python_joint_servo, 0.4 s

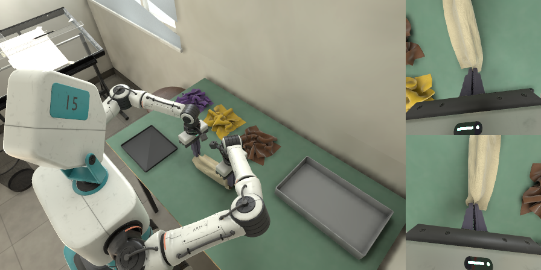R joints 107 30 -115 92 -75 74 -35, 495 -152 55, 0 0 -100, 100 1 0, 3. L joints 94 20 -96 86 94 -85 -25, 493 66 55, 1 0 -100, -100 0 -1, 3. Torso joints 273. Base. Camera 82 -532 1025, 40 52 -76, 74 -67 -7
right.servo_j([1.874, 0.526, -2.010, 1.600, -1.309, 1.291, -0.604])
right.gripper.move(0.003)
left.servo_j([1.643, 0.352, -1.682, 1.496, 1.638, -1.487, -0.428])
left.gripper.move(0.003)
torso.move(0.273)
base.move(0.000, 0.000, 0.000)

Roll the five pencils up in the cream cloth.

right.servo_j([1.885, 0.528, -2.003, 1.603, -1.300, 1.304, -0.604])
right.gripper.move(0.000)
left.servo_j([1.651, 0.351, -1.674, 1.496, 1.647, -1.500, -0.427])
left.gripper.move(0.000)
